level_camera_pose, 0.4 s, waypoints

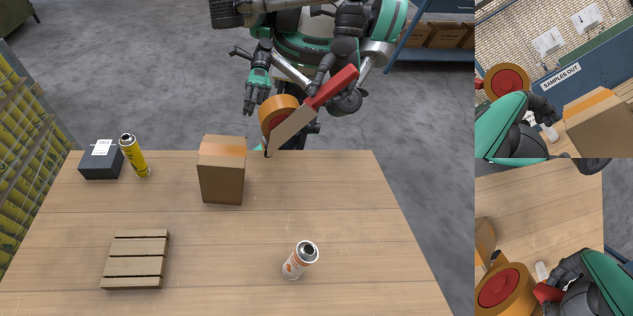R 198 346 466, -57 51 -64, 60 79 11, 17, tips 13 32 124, 22 65 125, 5 63 125, -13 59 121, -27 60 109. L 49 504 596, -18 83 -53, 1 54 84, 46, tips 15 -17 124, 23 -77 126, 7 -77 125, -10 -40 66, -22 -39 59. Base. Camera 784, 2 78 62, 100 -3 0
R549587366443551436560579511017t500500500i500500500m500500500r500500500l500500500 L512626399482583447501554584046t500500500i500500500m500500500r500500500l500500500 B500500500

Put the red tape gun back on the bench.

R550587367443551435559580510002t501531486i499485495m500491496r501494497 L512626399482583447501555584045t499500500r500499499l500500499
